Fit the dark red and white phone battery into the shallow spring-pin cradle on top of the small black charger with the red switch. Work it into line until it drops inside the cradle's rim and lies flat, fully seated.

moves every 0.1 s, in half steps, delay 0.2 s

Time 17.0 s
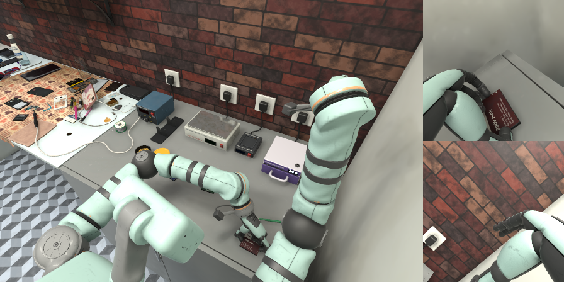C543 R567579363525587543543450575081t513490603i518589604m503590605e548623311 L528681328486597478415500552033t514492592i513430592m505464558e447642376

L497482499
L496476497
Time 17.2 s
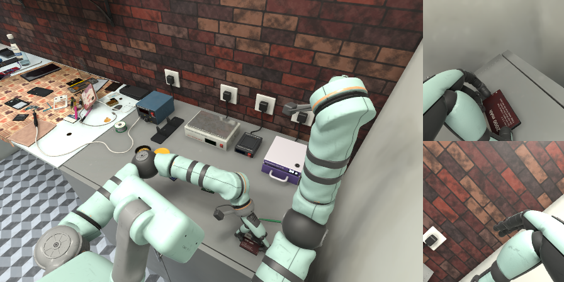C543 R568579363525587543543450575081t513490603i518589604m503590605e548623311 L528681328486597478415500553033t514492592i513430592m505464558e447642376

L498474496t500493499i500506499m500499499
L499476498
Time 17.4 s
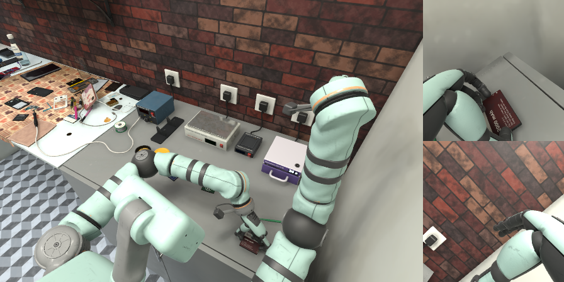C543 R568579363525587543543450575081t513490603i518589604m503590605e548623311 L528679328486597478415500553033t513492593i513430592m505464558e446641376

L498480501t500492499i500507499m500499498
L497486499t500491498i501508498
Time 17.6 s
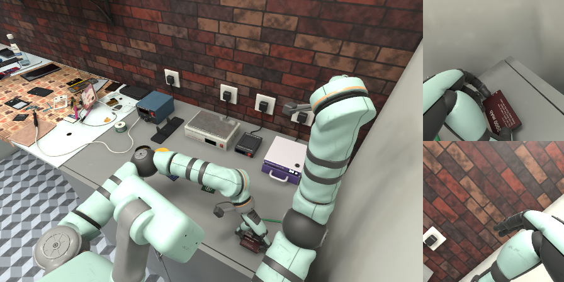C543 R568579363525586543543450575081t513490603i518589604m503590605e548623311 L528676327486597478415500552033t513492593i513430592m505463557e447639376

hold
Lt500490498i501510498m500500498
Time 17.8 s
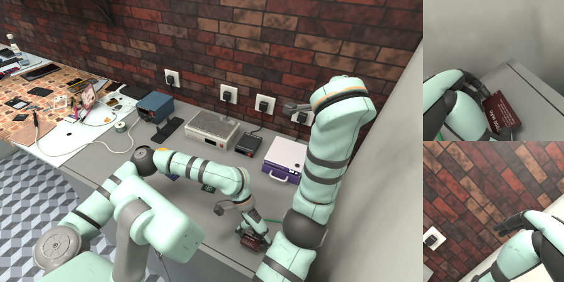C543 R568579363525587543543450575081t513490603i518589604m503590605e548623311 L528675328486597478415500552033t513492593i513430592m505463556e447638376

hold
L498496501t500489498i502512497m500500498
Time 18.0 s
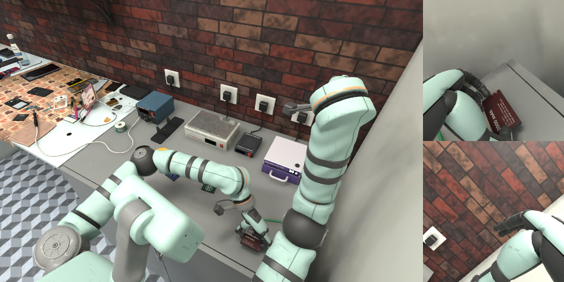C543 R568579363525587543543450575081t513490603i518589604m503590605e548623311 L528675327486597478415500553033t514492592i513430592m505463556e447638375

L498490508499496498500
L497480520502488499500
L495466541502476499500
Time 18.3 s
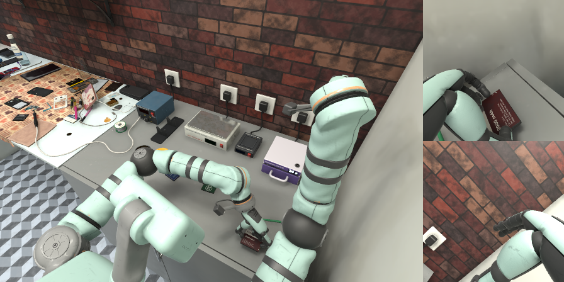C543 R568579363525587543543450575081t513490603i518589604m503590605e548623311 L528675328486597478415500553033t514491592i513430592m505463554e447638375

L494458560500466500500
L496460577500458500500e457466514
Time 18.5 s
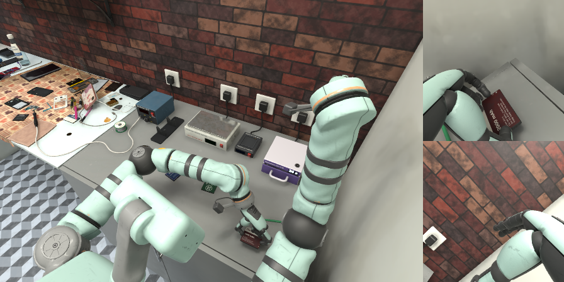C543 R568579363525587543543450575081t513490603i518589604m503590605e548623311 L528673330488597478413500549033t514491592i513430592m505463553e445637376

L497466588500452500500
L497474592500450500500
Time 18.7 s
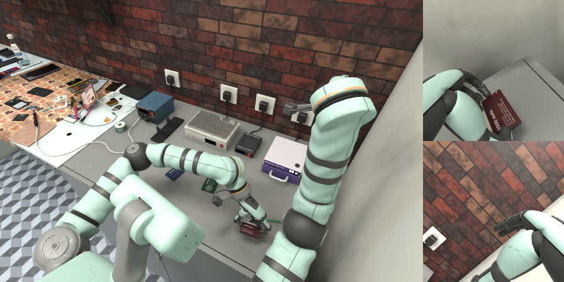C543 R568579363525586543543450575081t513490603i518589604m503590605e548623311 L527668336491597476407500537033t514491592i513430592m505463553e441633378

L499484596500448500500
L501490595502448499500
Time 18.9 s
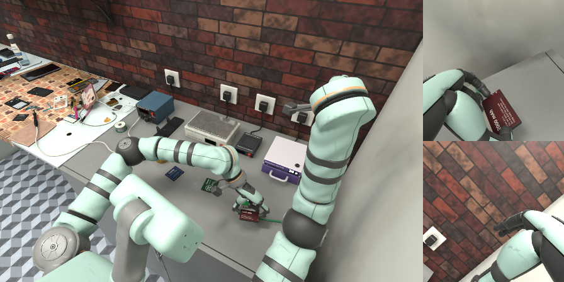C543 R568579363525586543543450575081t513490603i518589604m503590605e548623311 L527665346495597475402500519033t514491592i513430592m505463553e436629379

L501494595501450497500
L499494596499450494500
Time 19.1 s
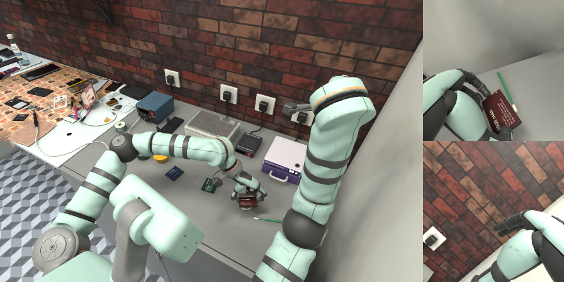C543 R568579363525587543543450575081t513490603i518589604m503590605e548623311 L528663357500596474400500499033t514491592i513430592m505463553e432626380

L498494594501450493500e483492502
L500494593501450490500e488490499
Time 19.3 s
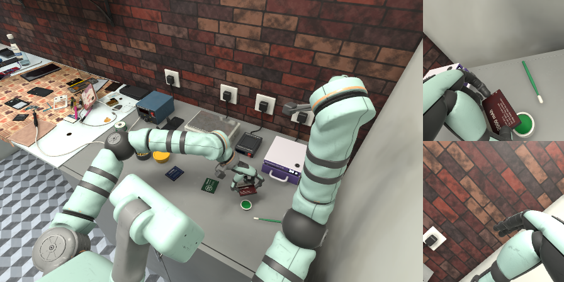C543 R568579363525587543543450575081t513490603i518589604m503590605e548623311 L528663368506596474402501480033t514491592i513430592m505463553e429625381

L502494592502450487500e495492498
L502496592503450489500e505496497
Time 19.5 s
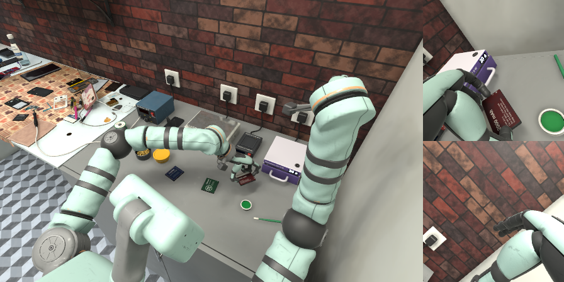C543 R567579363525587543543450575081t513490603i518589604m503590605e548623311 L528662379514596476408503461033t514491592i513430592m505463553e426624381

L505498593503454489500e512502496
L511500592505460488500
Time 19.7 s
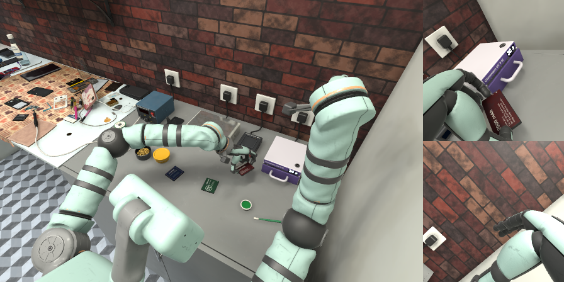C543 R567579363525586543543450575081t513490603i518589604m503590605e548623311 L529662390523595479417507444033t514491592i513430592m505463553e425622381

L516502589506466490500
L522508583507472492500
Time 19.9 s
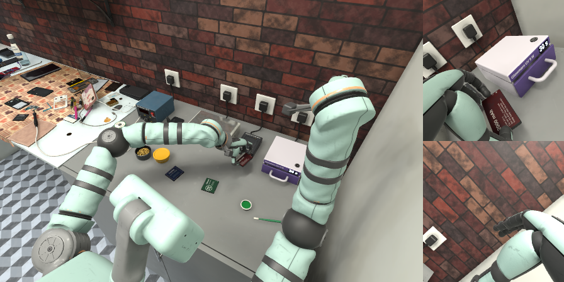C543 R567579363525587543543450575081t513490603i518589604m503590605e548623311 L530662401530594484429511431033t514491592i513430592m505463553e426621380

L525510575506480494500
L528510564504488495500
